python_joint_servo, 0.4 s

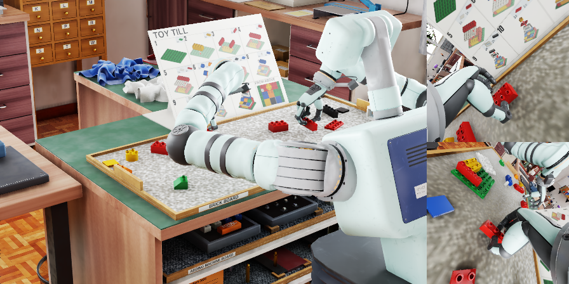R joints 74 65 -28 103 131 -98 1, 557 -178 30, 1 0 -100, 18 98 0, 6, tips 14 25 90, 15 49 92, 5 38 53. L joints 97 40 -49 85 83 -115 101, 695 83 33, 0 0 -100, -99 -14 0, 30, tips 13 -10 91, 13 -68 92, 5 -37 62. Torso joints 76. Camera -785 1135 723, 75 -55 -37, -59 -81 1
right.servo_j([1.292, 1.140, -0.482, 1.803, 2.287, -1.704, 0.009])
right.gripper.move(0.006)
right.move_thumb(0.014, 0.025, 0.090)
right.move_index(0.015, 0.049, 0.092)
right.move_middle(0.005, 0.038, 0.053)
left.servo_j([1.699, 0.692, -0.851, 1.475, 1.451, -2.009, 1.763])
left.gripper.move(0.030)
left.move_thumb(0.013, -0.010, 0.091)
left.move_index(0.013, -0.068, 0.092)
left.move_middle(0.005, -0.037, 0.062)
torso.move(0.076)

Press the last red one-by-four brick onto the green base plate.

right.servo_j([1.255, 1.132, -0.480, 1.816, 2.263, -1.682, -0.008])
right.gripper.move(0.000)
right.move_thumb(0.015, 0.031, 0.088)
right.move_index(0.016, 0.043, 0.089)
left.move_thumb(0.013, -0.009, 0.091)
left.move_middle(0.005, -0.037, 0.063)
